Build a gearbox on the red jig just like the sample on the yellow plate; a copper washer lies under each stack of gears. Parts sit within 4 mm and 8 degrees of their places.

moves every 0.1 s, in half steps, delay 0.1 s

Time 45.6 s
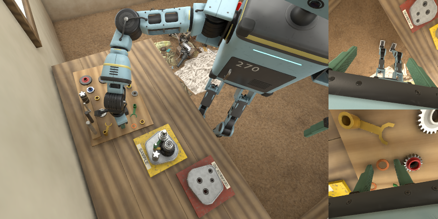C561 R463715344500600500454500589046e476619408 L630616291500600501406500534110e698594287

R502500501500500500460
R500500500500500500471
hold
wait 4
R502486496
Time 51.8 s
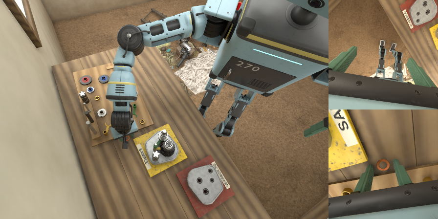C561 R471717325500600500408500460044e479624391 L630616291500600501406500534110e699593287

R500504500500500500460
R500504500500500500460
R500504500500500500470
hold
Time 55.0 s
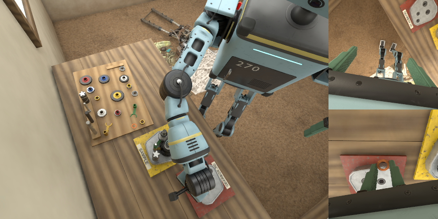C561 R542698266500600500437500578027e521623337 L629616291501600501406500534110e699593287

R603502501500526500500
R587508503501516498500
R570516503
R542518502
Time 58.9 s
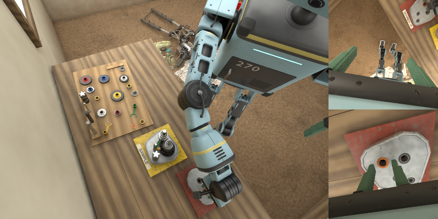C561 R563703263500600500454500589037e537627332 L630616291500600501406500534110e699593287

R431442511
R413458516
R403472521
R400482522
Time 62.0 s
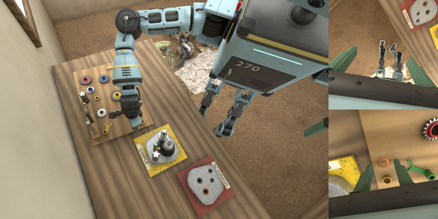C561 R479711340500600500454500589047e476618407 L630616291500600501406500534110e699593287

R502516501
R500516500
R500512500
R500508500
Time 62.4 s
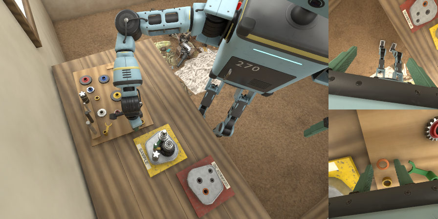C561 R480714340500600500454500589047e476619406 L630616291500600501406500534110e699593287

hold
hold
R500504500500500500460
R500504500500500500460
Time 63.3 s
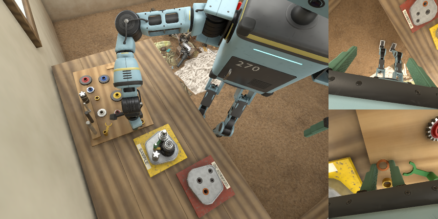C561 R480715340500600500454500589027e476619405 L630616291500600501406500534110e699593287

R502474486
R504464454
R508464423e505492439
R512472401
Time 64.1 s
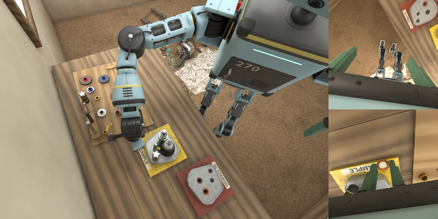C561 R485705307500600501454499589027e483620378 L629615291501600501406500534110e699593287

R540492397
R550494404
R560494410
R575492423e560500427
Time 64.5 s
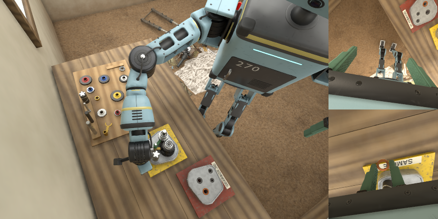C561 R496703286500600501454499589027e495623358 L629616291501600501406500534110e699593287

R587490434
R594492450
R603492464
R607492481
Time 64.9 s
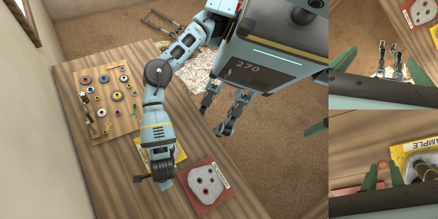C561 R514702275500600500454499589027e504623348 L630616291501600501406500534110e698594287

R607492492
R608496501
R610498506
R609500512
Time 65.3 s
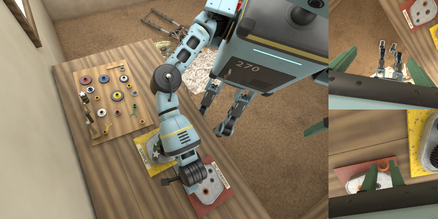C561 R538700273499600500454500589027e512622342 L629616291500600501406500534110e698593287

R604504514501500498500
R591510516
R574516515
R546520510
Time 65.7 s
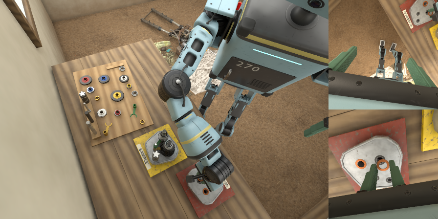C561 R561702276500600500454500589027e520624337 L630616291500600501406500534110e698594287

R522520505e516504493
R506512500
hold
hold
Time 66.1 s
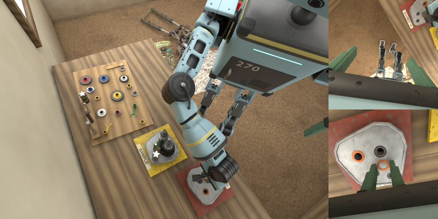C561 R564705277500600500454500589027e523624336 L629616291500600501406500534110e699593287

hold
R493500495
R486502492
R479504489
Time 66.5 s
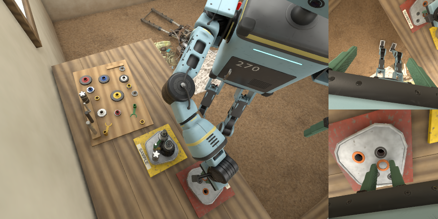C561 R563705276500600500454500589027e523625336 L630616291500600501406500534110e699593287

R475506488
R480508490
R488510493
R495510496
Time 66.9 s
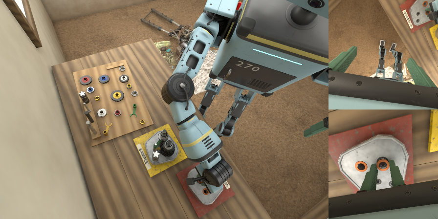C561 R558706274500600501454500589027e522625337 L629616291500600501406500534110e699593287

R500510500
hold
hold
R498500499
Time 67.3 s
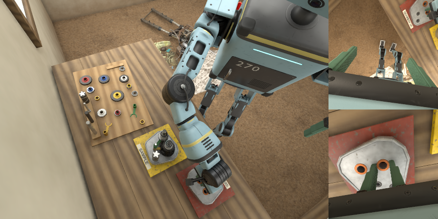C561 R558708274500600500454500589027e523627337 L630616291500600501406500534110e699593287

hold
hold
R498498499500500500510
hold
R500500500
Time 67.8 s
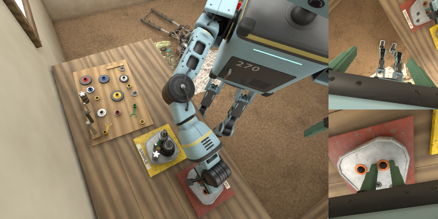C561 R558708274500600501454500589031e523626337 L630616291500600501406500534110e699593287

hold
R500498500
R499484502
R495466502
R477444508
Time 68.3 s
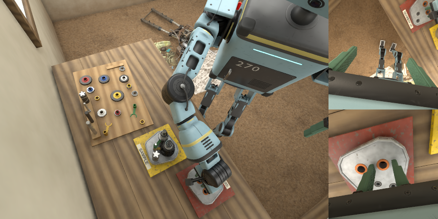C561 R558706274500600500454500589037e522626337 L630616291500600501406500534110e699593287

R456432519
R434436529
R416448537
R406460539500500500500
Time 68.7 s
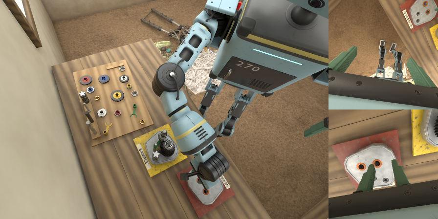C561 R546692279500600500454500589037e507616345 L630616291500600501406500534110e699593287

R405470541
R403476542
R401480542
R401480542e452482560
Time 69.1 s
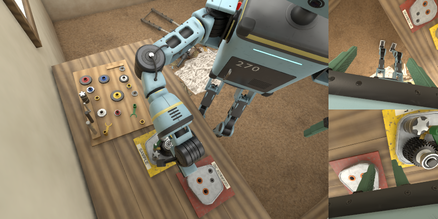C561 R527686287500600500454500589037e496613355 L630616291500600501406500534110e699593287

R401480542e456482560
R401482542e462486562
R403482542
R401480542
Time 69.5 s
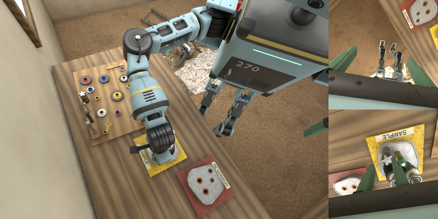C561 R503681298500600500454500589037e484609372 L629615291500600501406500534110e699593287

R400484543
R399480541
R401480542
R398480543
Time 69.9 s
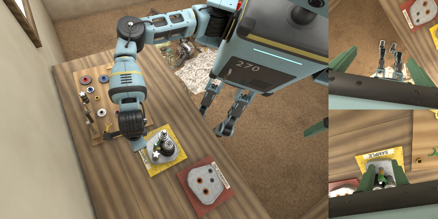C561 R483677306500600500454500589037e480608381 L629616291500600501406500534110e699593287

R401480542
R401482542
R401484542e495490524
R401486542
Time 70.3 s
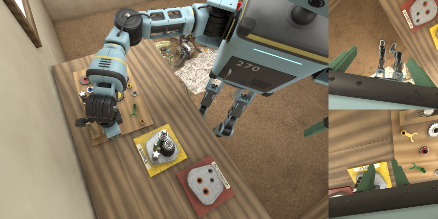C561 R461673316501600500454500589037e478608390 L630616291500600501406500534110e699593287

R402488540
R414498536
R431510530
R458516518
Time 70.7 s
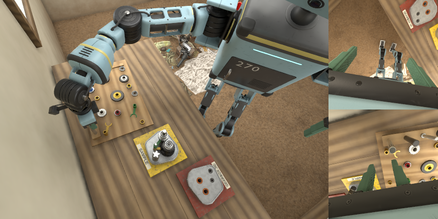C561 R440671325501600500454501589037e477607391 L629615291500600501406500534110e699593287

R480516507
R493512501
hold
hold
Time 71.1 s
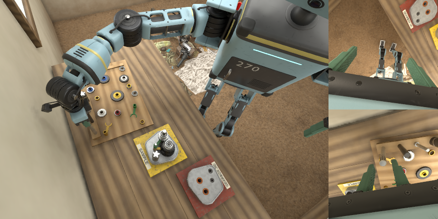C561 R434674327501600500454500589037e478609389 L630616291500600501406500534110e699594287

hold
R504508502
R506520502
R504536502
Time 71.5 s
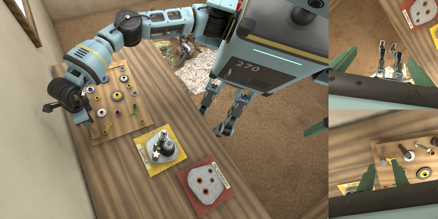C561 R435675327501600500454500589037e478609390 L630616291500600501406500534110e699593287

R500548500
R498548499
R500542500
R500530500499500502500
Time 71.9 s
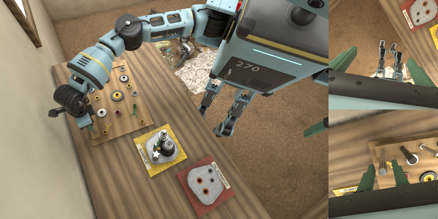C561 R435685327501600500454500589037e478613389 L629616291500600501406500534110e699594287

R500518500
R500508500
hold
hold
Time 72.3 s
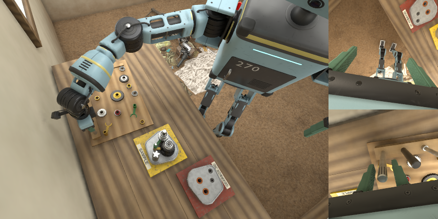C561 R435688327500600500454500589037e478615388 L630616291500600501406500534110e699594287

R500500500500500500463
hold
hold
hold
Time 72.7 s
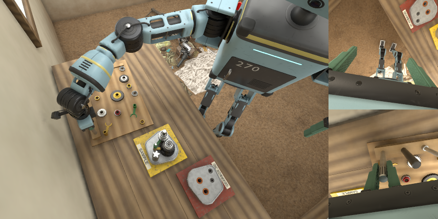C561 R435688327500600500454500589017e478615388 L630616291500600501406500534110e699594287

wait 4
R500486500
R503470499
R509450495
R518440488
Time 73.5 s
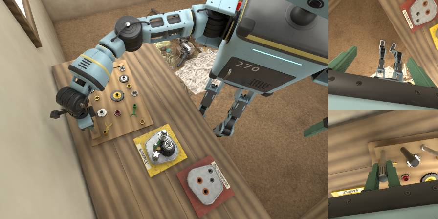C561 R435684327500600500454500589017e478613390 L629616291501600501406500534110e698594287

R545446469
R568464454e501480492
R583480445e505482483
R587486445
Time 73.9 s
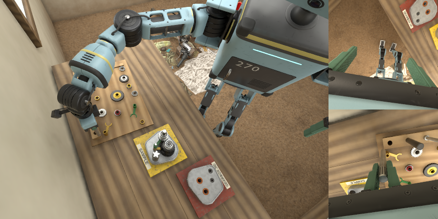C561 R446675320499600500454500589017e478608388 L629616291501600501406500534110e699593287

R590490444
R589496446
R591496446
R590498448
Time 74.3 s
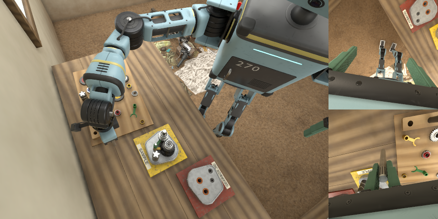C561 R464673309500600500454500589017e480607383 L629616291501600501406500534110e699593287

R592498449
R591498451e522490453
R593496452
R592496453501500498500
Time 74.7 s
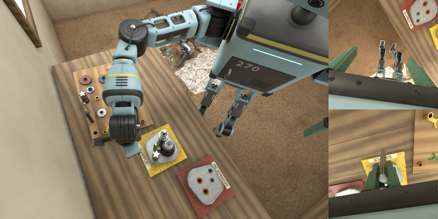C561 R486673296499600500454500589017e485606370 L629616291501600501406500534110e699593287

R594496456
R593496458
R595496457
R596498459
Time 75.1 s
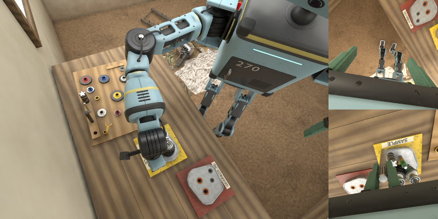C561 R504672287500600500454500589017e491606362 L629616291501600501406500534110e699593287

R598498462
R597498464
R596498466
R598498467e556494452
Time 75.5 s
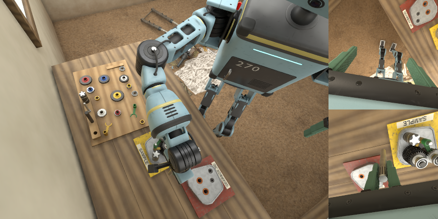C561 R529672277500600500454500589017e504607347 L629616291501600501406500534110e699593287

R600498467
R599498469
R598504471
R594508471
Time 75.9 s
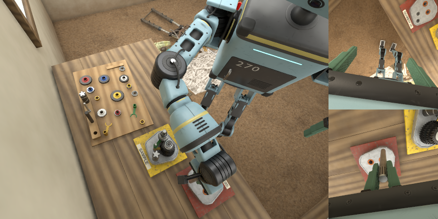C561 R548672271500600500454500589017e514607339 L630616291501600501406500534110e699593287

R581512477
R561516482
R539518490
R517518496
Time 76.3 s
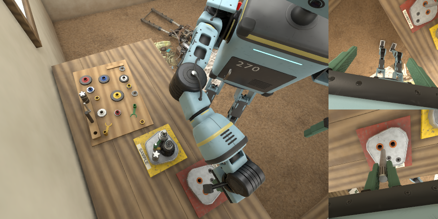C561 R566675266500600500454500589017e529609332 L630616291500600501406500534110e699593287

R505510498
hold
hold
hold
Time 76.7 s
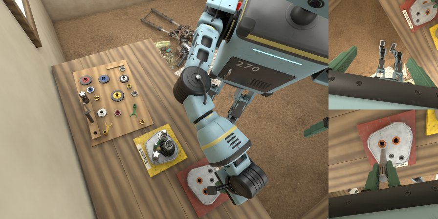C561 R568678265500600500454500589017e531611331 L629616291500600501406500534110e699593287

R494498498
R487500495
R481504492
R479506489
R484506491
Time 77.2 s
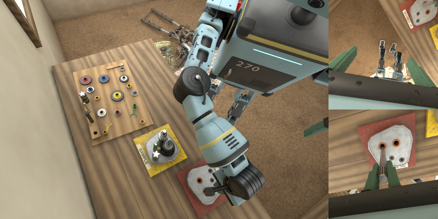C561 R566679264500600500454500589017e531612331 L629616291500600501406500534110e699593287

R491506494
R496510498
R500514500
R500514500
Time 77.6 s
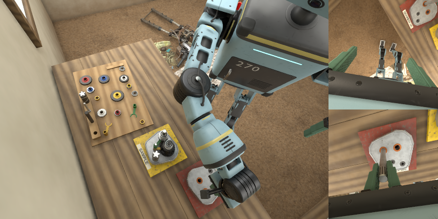C561 R563681263500600500454500589017e531614331 L630616291500600501406500534110e699593287

R500510500
hold
hold
hold
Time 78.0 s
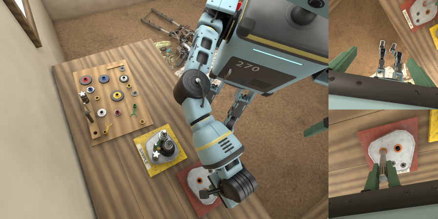C561 R563683263500600500454500589017e532614331 L630616291500600501406500534110e699593287

R500504500
R500508500
R500514500
R500516500
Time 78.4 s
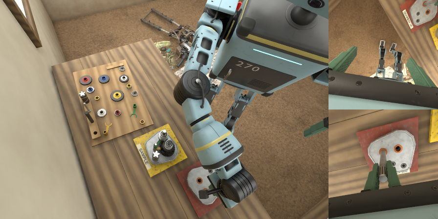C561 R563685263500600500454500589017e532615331 L630616291500600501406500534110e699593287

R500514500
R500508500499500502500
hold
R500500500
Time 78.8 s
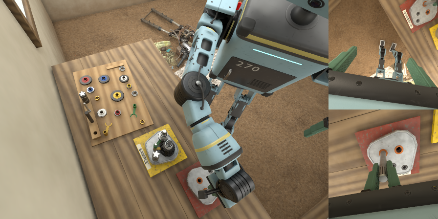C561 R563688263500600500454500589017e532617331 L630616291500600501406500534110e699593287

hold
hold
R500498500500500500510
R500496500500500500508
R500484500
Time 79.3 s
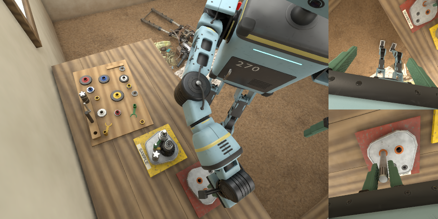C561 R563687263500600500454500589026e532617331 L629616291500600501406500534110e699593287

R500470500
R500448500
R494432504
R472438517
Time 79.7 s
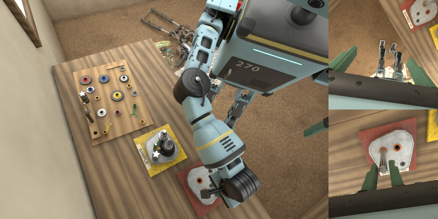C561 R563679263500600500454500589025e531613331 L630616291500600501406500534110e699593287

R447456530
R426474543
R415486550
R409494554
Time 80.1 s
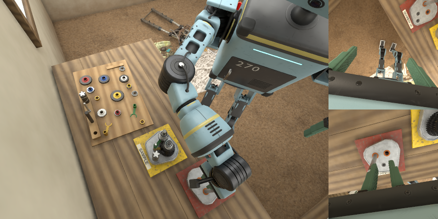C561 R550670270500600500454500589025e518606337 L629616291500600501406500534110e699594287

R409500554e421490561
R409502554e430490560
R409502554
R409504554
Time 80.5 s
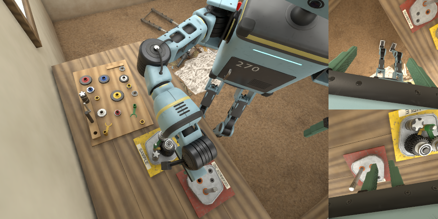C561 R530670282500600500454500589025e501604350 L630616291500600501406500534110e699594287

R407506553500500500512
R409504554
R409504554
R410504552
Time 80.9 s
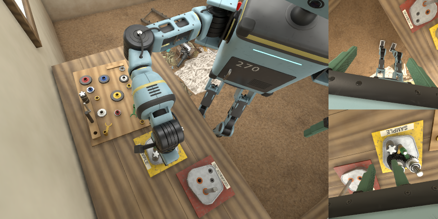C561 R510671294500600499454501589037e488605365 L629616291500600501406500534110e699594287

R409504554e468498567
R409504554e473498560
R410504552e477498562
R409506554
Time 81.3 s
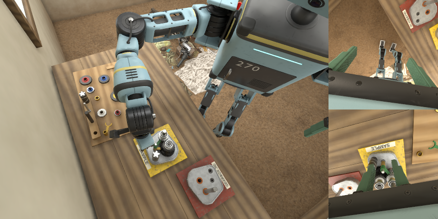C561 R487672308500600500454500589037e480605383 L630616291500600501406500534110e699594287

R407502553
R409506554
R407504553
R410504552
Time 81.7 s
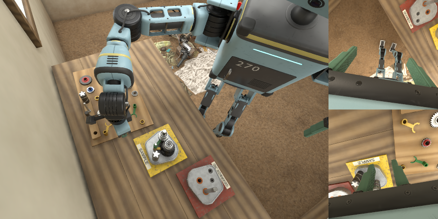C561 R469673318500600500454501589037e477606393 L629616291500600501406500534110e699593287

R409506554
R409506554
R410506552
R410510552
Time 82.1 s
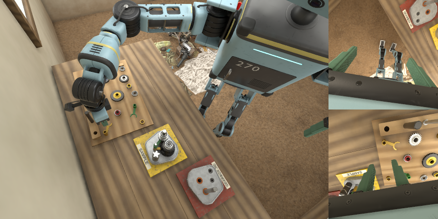C561 R449674330501600500454501589037e476608401 L630616291500600501406500534110e699593287

R412516551
R426520543e499504497
R443522533e501502492
R465520518
